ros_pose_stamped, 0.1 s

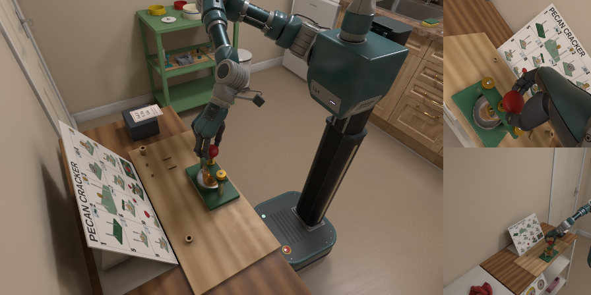R 497 1 174, 4 -2 -100, 88 47 2, 40, tips 14 19 124, 24 73 125, 6 73 125, -10 43 56, -22 42 51. Base. Camera 728 528 746, -32 -64 -70, -90 44 2
pose: {position: {x: 0.4967, y: 0.0012, z: 0.1742}, orientation: {x: 0.515, y: 0.857, z: 0.001, w: 0.021}}
gripper: {position: 0.0398}
thumb: {thumb_x: 0.0144, thumb_y: 0.0186, thumb_z: 0.1242}
index: {index_x: 0.0238, index_y: 0.0734, index_z: 0.1253}
middle: {middle_x: 0.0062, middle_y: 0.0734, middle_z: 0.1253}
ring: {ring_x: -0.0104, ring_y: 0.0428, ring_z: 0.0564}
little: {little_x: -0.0220, little_y: 0.0418, little_z: 0.0513}
base: {forward: 0.0000, left: 0.0000, turn_left: 0.000}

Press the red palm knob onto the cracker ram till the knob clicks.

pose: {position: {x: 0.4958, y: 0.0016, z: 0.1670}, orientation: {x: 0.515, y: 0.857, z: 0.001, w: 0.021}}
gripper: {position: 0.0242}
thumb: {thumb_x: 0.0174, thumb_y: 0.0546, thumb_z: 0.1122}
index: {index_x: 0.0220, index_y: 0.0558, index_z: 0.1211}
middle: {middle_x: 0.0061, middle_y: 0.0557, middle_z: 0.1193}
ring: {ring_x: -0.0107, ring_y: 0.0431, ring_z: 0.0564}
little: {little_x: -0.0211, little_y: 0.0410, little_z: 0.0521}
base: {forward: 0.0000, left: 0.0001, turn_left: 0.000}
